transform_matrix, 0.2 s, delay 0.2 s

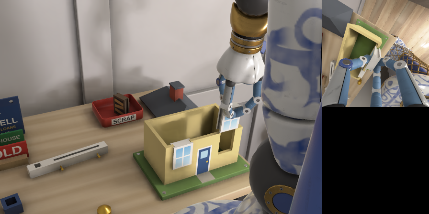R 344 -171 167, 9 -1 -100, -99 15 -9, 10, tips 0 -21 147, 7 7 143, -4 7 144. Camera -135 331 597, 70 -47 -53, -55 -84 2
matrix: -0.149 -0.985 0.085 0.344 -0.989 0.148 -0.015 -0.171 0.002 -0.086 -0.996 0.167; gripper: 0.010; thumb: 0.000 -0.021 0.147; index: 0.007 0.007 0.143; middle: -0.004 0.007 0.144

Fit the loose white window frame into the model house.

matrix: -0.140 -0.989 0.058 0.344 -0.990 0.138 -0.030 -0.171 0.022 -0.062 -0.998 0.162; gripper: 0.000; thumb: 0.000 -0.003 0.139; index: -0.004 -0.002 0.135; middle: 0.009 -0.005 0.134
